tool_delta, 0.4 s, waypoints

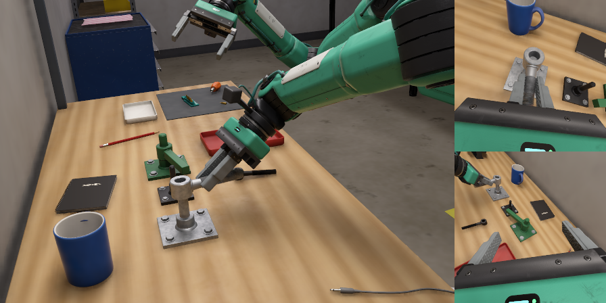R -89 216 1165, -44 50 -75, -88 -39 26, 110. L -67 389 769, -73 63 -28, -37 -1 93, 19. Camera 480, -3 40 92, 100 7 0

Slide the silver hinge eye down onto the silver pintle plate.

R500500500500500500500 L493500506500500500481
